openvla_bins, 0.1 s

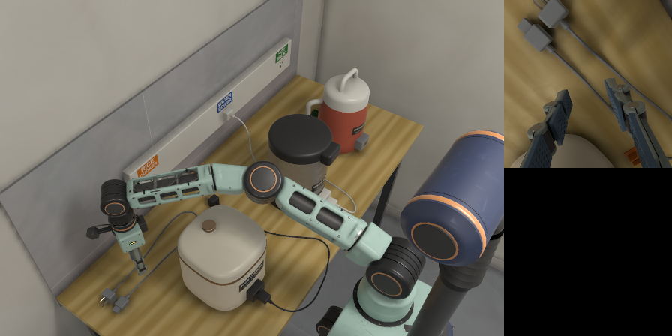R -317 258 1380, 2 67 74, -49 -64 59, 47. Base. Camera 1273, 1 -69 -73

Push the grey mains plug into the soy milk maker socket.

128 128 128 128 128 128 87 128 133 128
